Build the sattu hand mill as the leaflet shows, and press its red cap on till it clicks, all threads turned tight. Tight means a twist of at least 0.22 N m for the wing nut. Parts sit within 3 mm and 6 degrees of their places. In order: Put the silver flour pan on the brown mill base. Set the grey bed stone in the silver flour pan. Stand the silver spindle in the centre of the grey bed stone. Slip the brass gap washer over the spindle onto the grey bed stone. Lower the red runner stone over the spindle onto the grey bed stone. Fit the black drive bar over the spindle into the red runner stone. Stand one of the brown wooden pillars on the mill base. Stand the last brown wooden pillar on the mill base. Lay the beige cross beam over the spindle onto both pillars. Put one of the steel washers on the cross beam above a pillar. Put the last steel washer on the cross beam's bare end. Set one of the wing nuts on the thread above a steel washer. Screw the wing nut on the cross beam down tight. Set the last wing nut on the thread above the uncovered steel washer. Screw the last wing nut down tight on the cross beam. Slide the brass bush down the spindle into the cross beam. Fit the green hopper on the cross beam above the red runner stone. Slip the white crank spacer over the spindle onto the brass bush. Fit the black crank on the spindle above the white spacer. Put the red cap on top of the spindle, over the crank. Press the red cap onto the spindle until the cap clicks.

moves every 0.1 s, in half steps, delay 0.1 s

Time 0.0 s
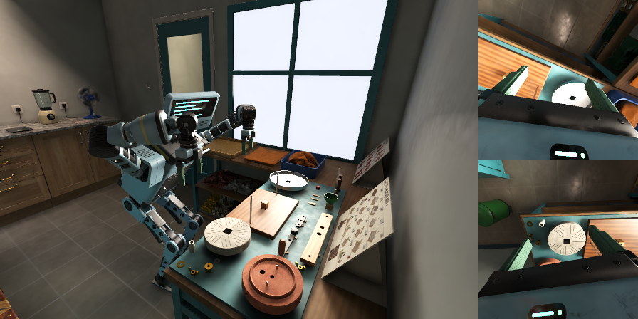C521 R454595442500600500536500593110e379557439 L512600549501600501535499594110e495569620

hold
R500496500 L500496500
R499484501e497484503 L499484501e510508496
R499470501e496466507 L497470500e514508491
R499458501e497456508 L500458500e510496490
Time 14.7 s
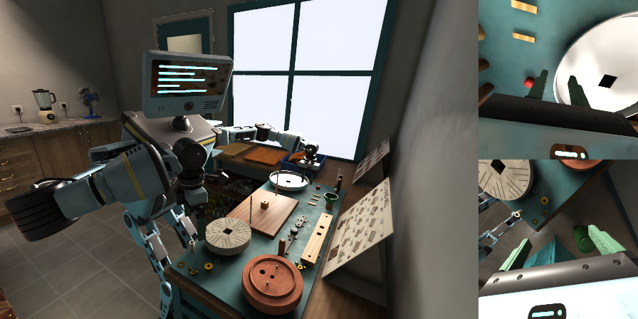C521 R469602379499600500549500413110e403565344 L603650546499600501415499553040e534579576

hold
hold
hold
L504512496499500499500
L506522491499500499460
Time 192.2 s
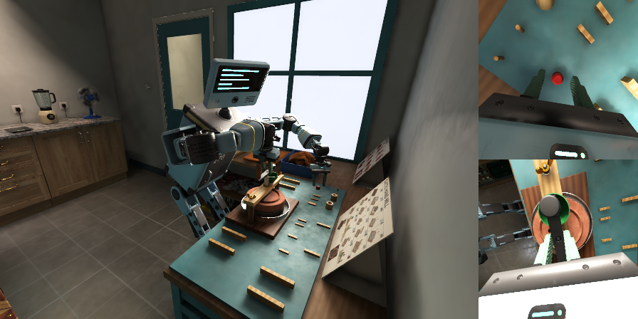C521 R534607487513597523585501447022e470556422 L623654547499597474400500504049e584572621

R500512500 L500520500500500500460
R500516500499500501500 L500516500500500500460
R500514500 L499504499500500500460
R497508500 L499500499500500500472
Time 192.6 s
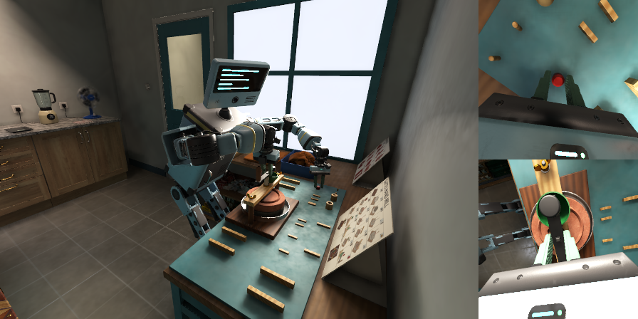C521 R534610487513597522585501447022e470557421 L623657547499597474400500504023e584574621

hold
R500498500
hold
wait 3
R500500500500500500514
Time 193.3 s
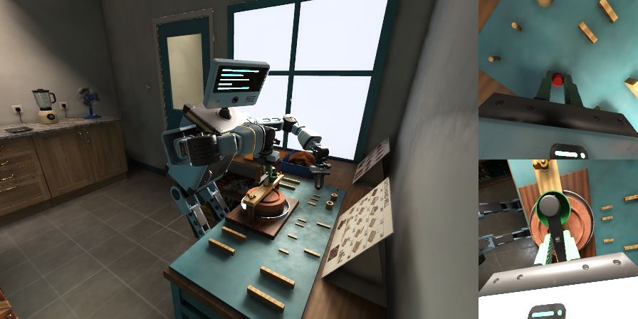C521 R534611487513597522585501447022e471558421 L622657547499597474400500504022e584574620

hold
hold
hold
R497490497 L500488500
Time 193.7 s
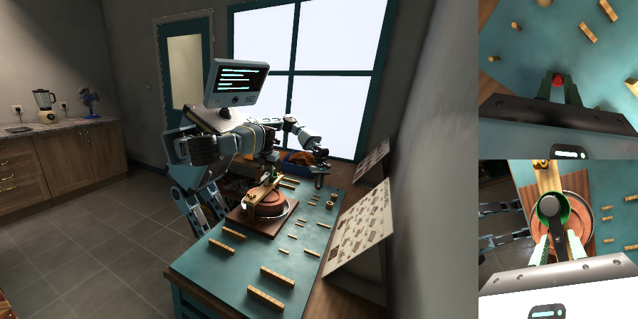C521 R534611487513597522585501447036e471558421 L622657547499597474400500504022e584574620

R496470493 L500464500
R493446487 L499436499
R490424482e475464500 L493414496
R487414470 L480404489
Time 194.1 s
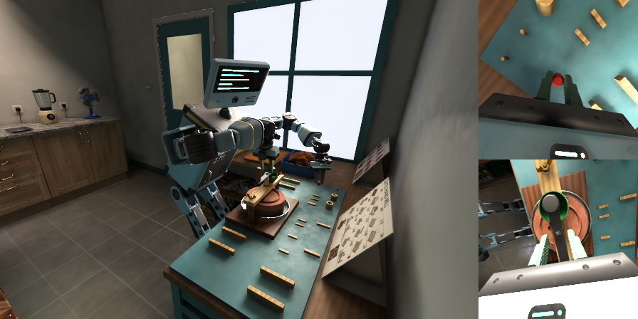C521 R533602484513597522585501447036e469556421 L622647547499597474400500504022e584571622

R487412459 L467404479e490448504
R489428443 L456412468
R494450424 L443422458
R500484409 L432436452
